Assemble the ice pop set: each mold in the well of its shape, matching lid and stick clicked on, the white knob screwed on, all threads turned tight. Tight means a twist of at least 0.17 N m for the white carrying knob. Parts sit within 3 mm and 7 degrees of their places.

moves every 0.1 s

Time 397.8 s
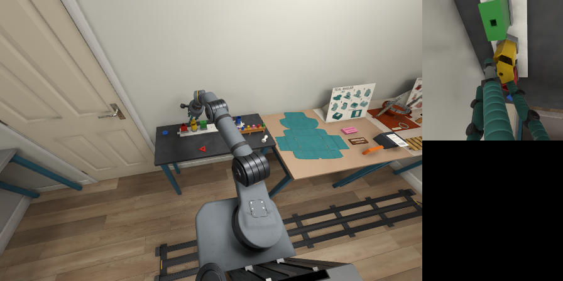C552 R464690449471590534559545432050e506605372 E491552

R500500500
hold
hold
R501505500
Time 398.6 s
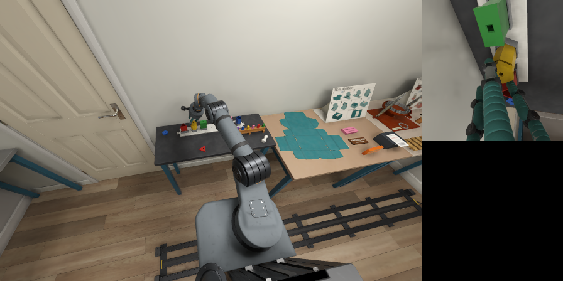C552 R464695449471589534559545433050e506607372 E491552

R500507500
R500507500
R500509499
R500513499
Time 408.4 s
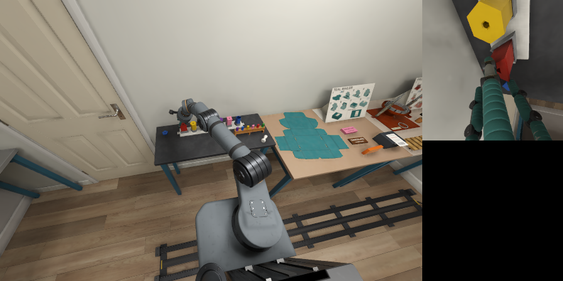C552 R443695445466585539557552437056e496616369 E491552

R500503498498500499510
R500501498
hold
hold
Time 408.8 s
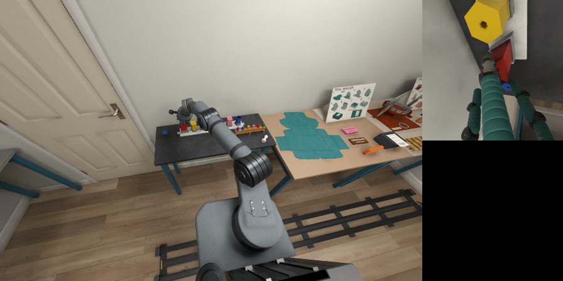C552 R444695443466586538558551436066e498614367 E491552

hold
hold
hold
hold
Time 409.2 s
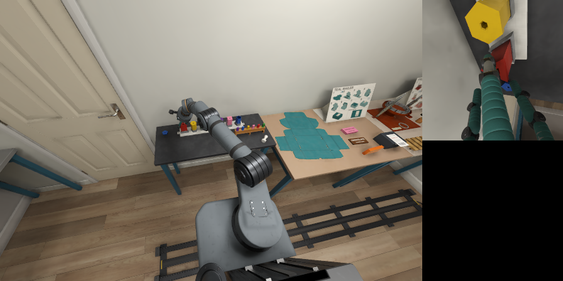C552 R444695443466586538558551436066e497614367 E491552

R500493500
R500486500500500500497
R500484500
R501487500
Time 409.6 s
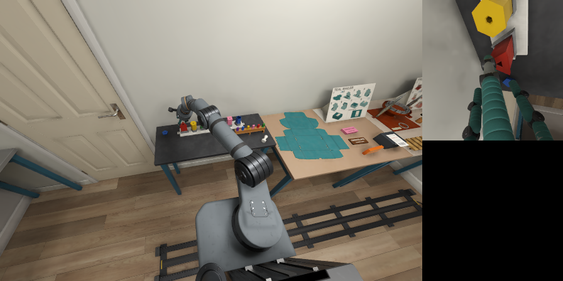C552 R444690443466586538558551436063e498610367 E491552

R500493500
hold
hold
hold
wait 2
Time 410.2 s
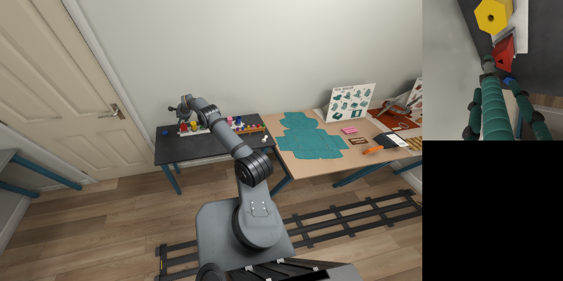C552 R444689443466586538558551436063e498609367 E491552

B500504500
B499516500
B499532500
B499545500
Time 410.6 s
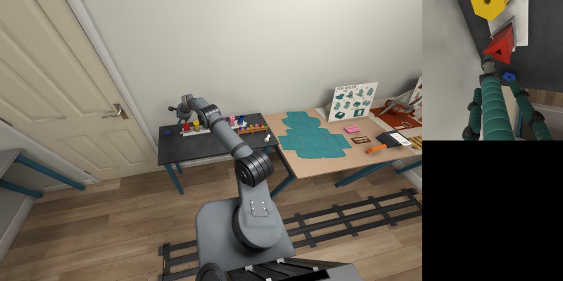C552 R443689443466586538557551436063e500609367 E491552

B498550500
B499547500
B499537500
B499520500
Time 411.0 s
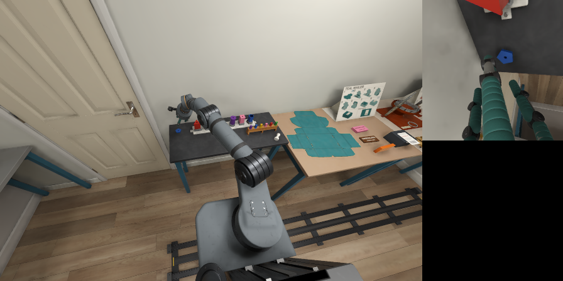C552 R444689443467586538558550436063e500609367 E491552

hold
hold
hold
hold
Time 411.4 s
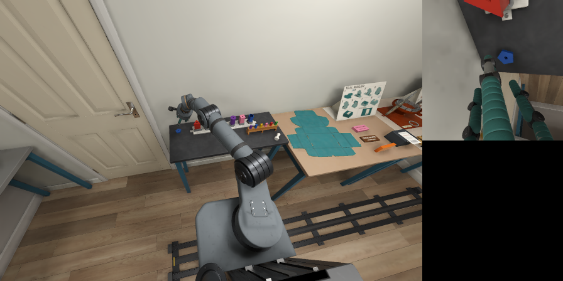C552 R444689443466586538557551436063e497609367 E491552

hold
hold
hold
hold
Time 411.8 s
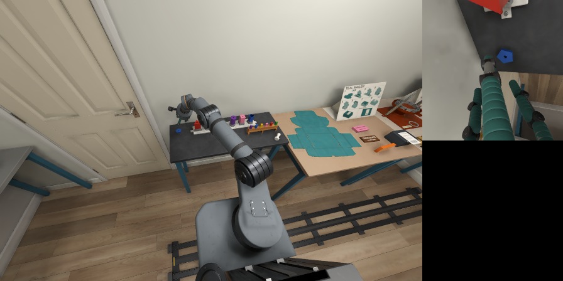C552 R444689443466586538558551436063e498609367 E491552

hold
hold
R498504500501503500500
R497507499502507501500
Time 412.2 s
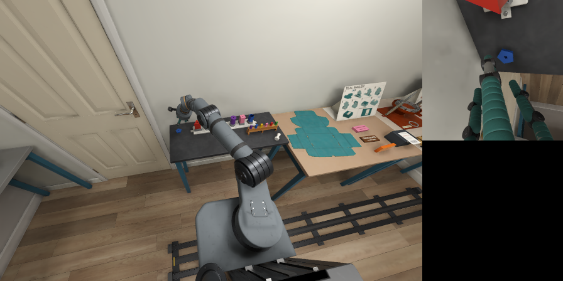C552 R443690443467586540555551435063e497609366 E491552

R494512497503510501500
R493515497504514501500
R490518496504516502500
R488520495504517503500
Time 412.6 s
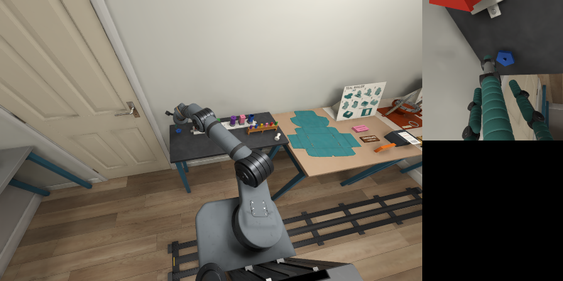C552 R440697442474583550540556427063e493611363 E491552

R489520496505518502500
R490519496505518502500
R491518497505516502500
R494516498504513502500
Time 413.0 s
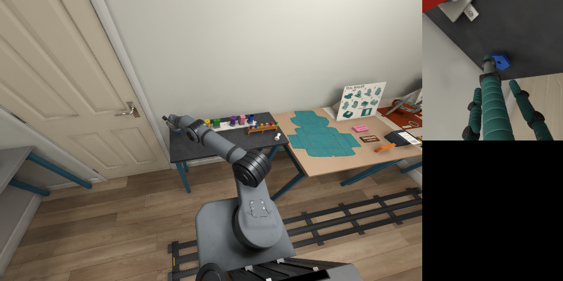C552 R436705440485578560520562424063e485623357 E491552

R497513498503509501500
R499510499502506501500
hold
R500502500501501500500
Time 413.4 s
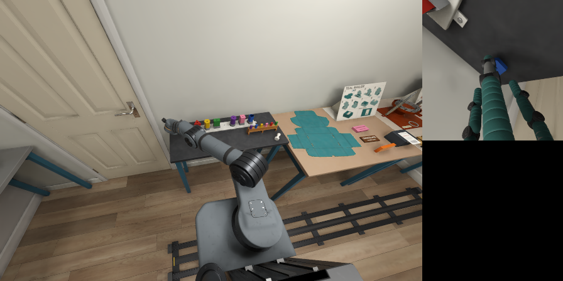C552 R435708440489577563513564424063e482630354 E491552

hold
hold
R499504504500501499500
R499508507
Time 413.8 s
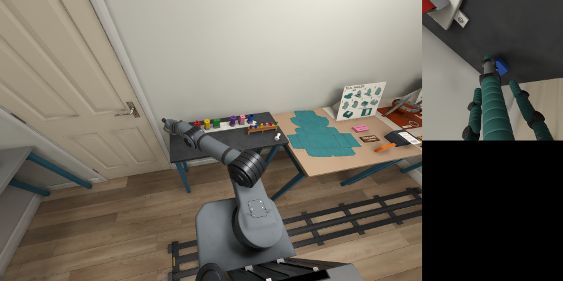C552 R435710441490577563513564424063e480631355 E491552

R498511509
R498509509500500500500
R499507508
R499505506500500500475
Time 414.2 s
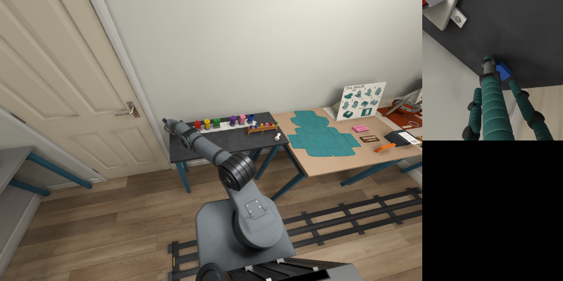C552 R434713444490577563513564424063e476634355 E491552

R499505503
R500504501
hold
hold
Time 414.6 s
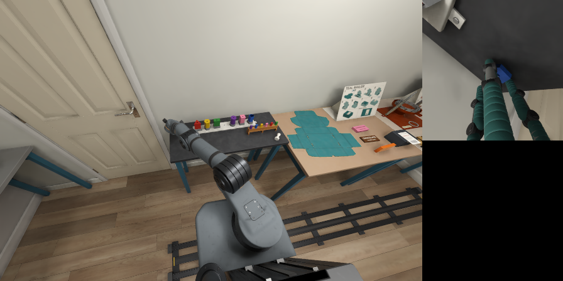C552 R434715445490577563513564424048e475636355 E491552

hold
hold
hold
hold
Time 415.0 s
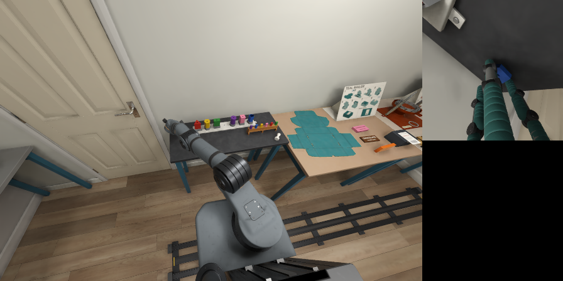C552 R434715445490577563513564424047e475636355 E491552

hold
hold
R500491500
R500481500
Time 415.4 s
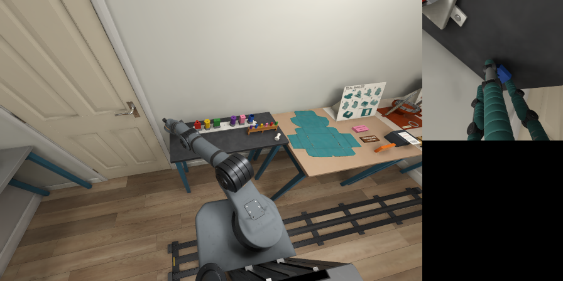C552 R434712445491577564513564425046e476635355 E491552

R503469500
R507463501
R514458502
R523457504
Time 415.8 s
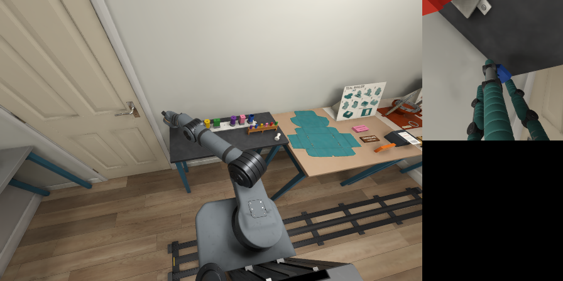C552 R438696446491576564513564425046e482622357 E491552

R536466506
R546477508
R551489509
R553496509
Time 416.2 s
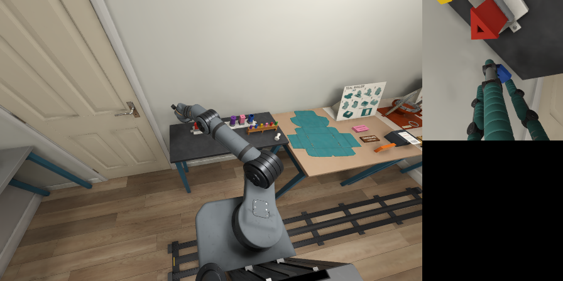C552 R455687448490577564513564424046e497610359 E491552

R553499509
R554500509e538485504
R553499509
R553499510499499500500
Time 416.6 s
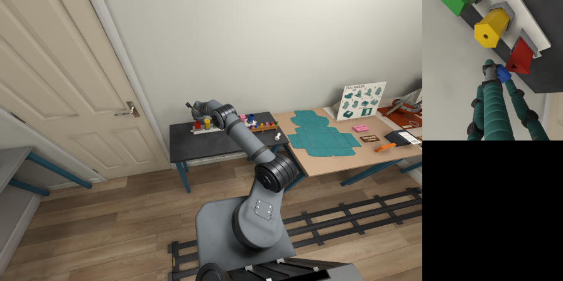C552 R481686453490577563513564424046e514604361 E491552

R553499510
R553499509500500500500
R553499509
R552499509
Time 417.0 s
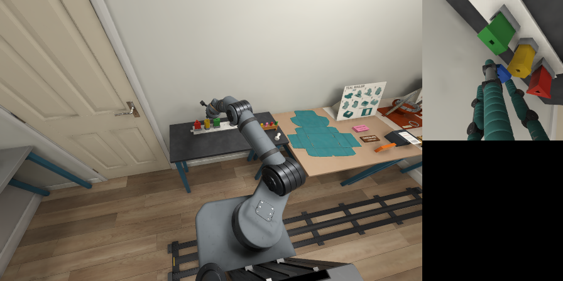C552 R504686457490577563513564424046e529600363 E491552

R552499509
R551499509
R544499507
R534499506
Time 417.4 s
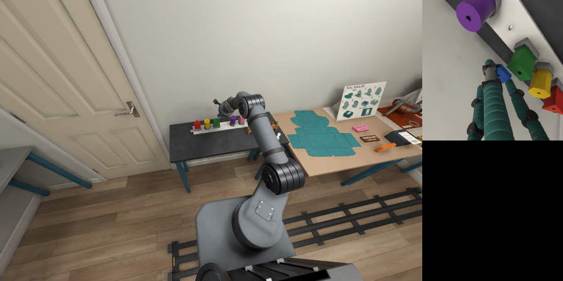C552 R522685459490577563513564424046e541595366 E491552

R528499506
R531500506
R542499508
R551498508500499500500
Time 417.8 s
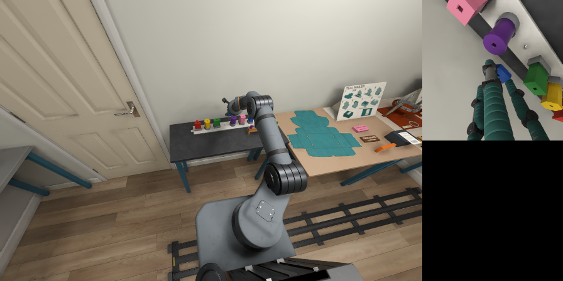C552 R540685463491577563513564424046e551596367 E491552

R552498508
R551499509
R551499509500499500500
R552499509
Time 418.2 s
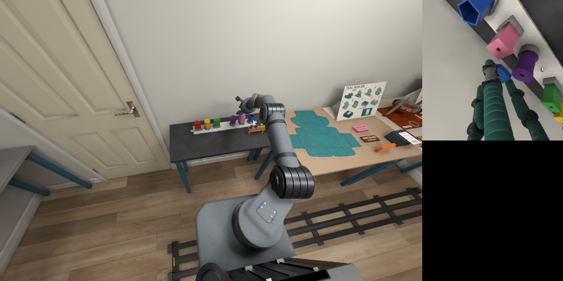C552 R563684466490577562514563424046e566604365 E491552

R551500509
R547501508
R539503507
R530505506
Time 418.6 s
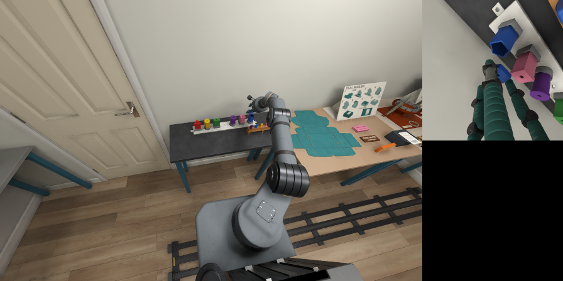C552 R580685469489577562514563424046e576612367 E491552

R520508504
R511508502
R504505501
hold
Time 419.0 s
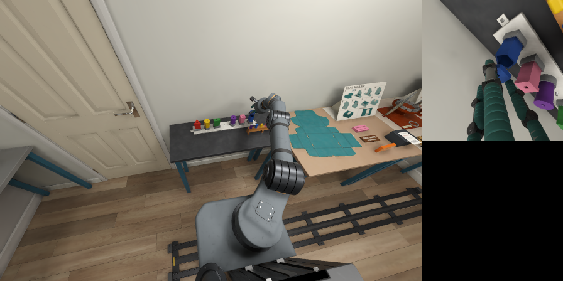C552 R586688470490577563514563424046e578617368 E491552

hold
R500499500
hold
R500500500
hold
R500501500
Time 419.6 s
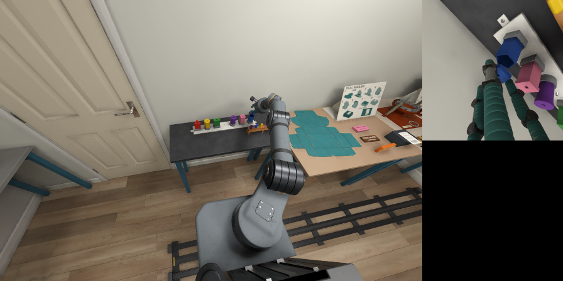C552 R586688470490577563514563424046e578617368 E491552

R500504499
R500507498
R500508498
R501508498
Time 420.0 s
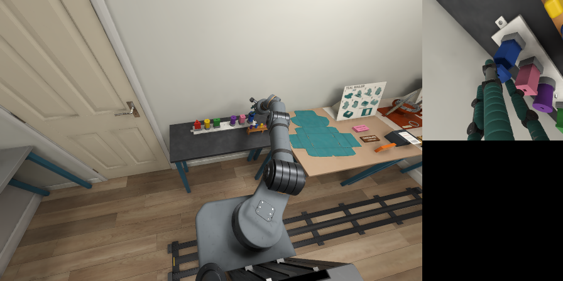C552 R586690469490577563514563424046e578618368 E491552

R501508499
R500508499
R500508500
R500508500
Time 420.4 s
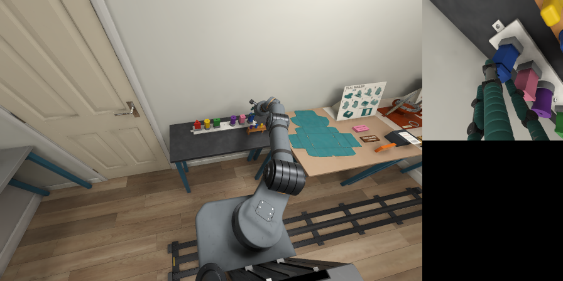C552 R586694469490577563515563424046e578621368 E491552

R500508499
R500509499
R500512498
R499516498
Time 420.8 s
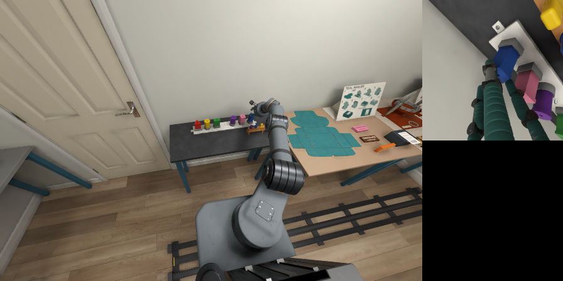C552 R586694470490576564514565425046e579623369 E491552

R499519498
R500522498
hold
hold
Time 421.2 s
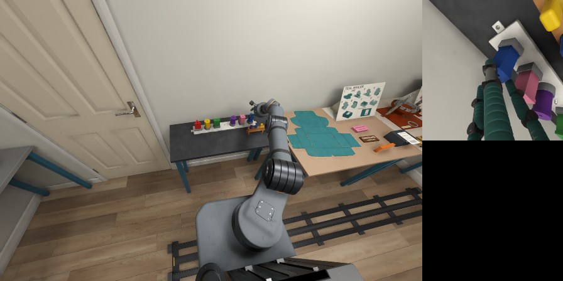C552 R587695471489576565514565426046e579624370 E491552

hold
R499512498
R499503498497500500510e501495498
R499501498
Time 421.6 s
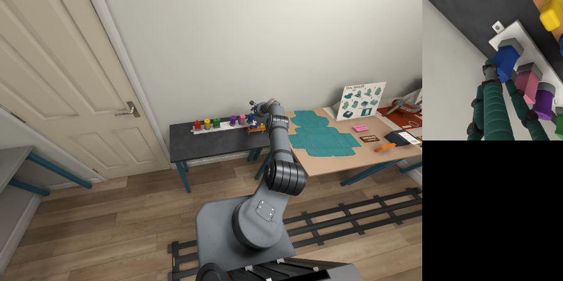C552 R586695469489576564514564425049e579623367 E491552

hold
hold
hold
hold
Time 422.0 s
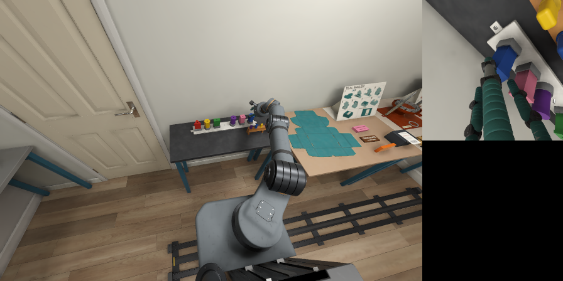C552 R586695468489577563514564424056e579623367 E491552

hold
hold
hold
R500492500
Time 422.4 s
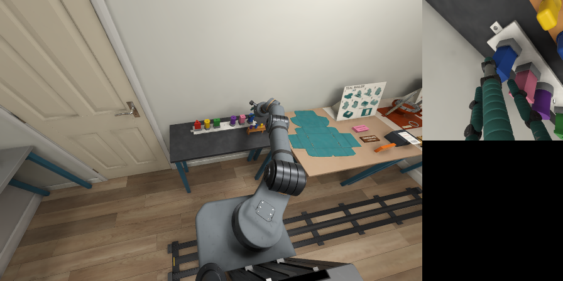C552 R586695468489577563514563424056e579623367 E491552

R501484499500500500476
R505476493498500499500
R510474483495500499500
R518482471493500499500
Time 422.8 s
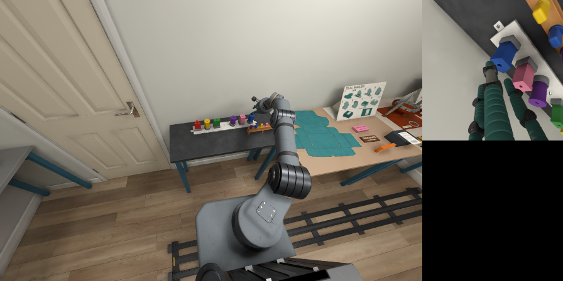C552 R589685464491580559515560421037e581613365 E491552

R524494461491500499500
R526500458490499499500
R524503460490499499500
R519511468492500499500
